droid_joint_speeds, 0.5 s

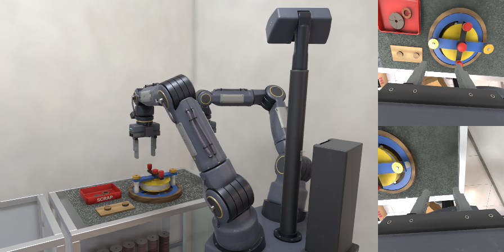R joints 15 35 64 92 -44 90 69, 426 -86 172, 0 0 -100, -23 -97 0, 50. L joints -13 27 5 76 -22 83 7, 506 163 183, 1 0 -100, -23 -97 0, 60. Torso joints 573. Base. Camera -463 923 516, 68 -71 -18, -72 -70 1

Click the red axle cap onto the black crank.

done
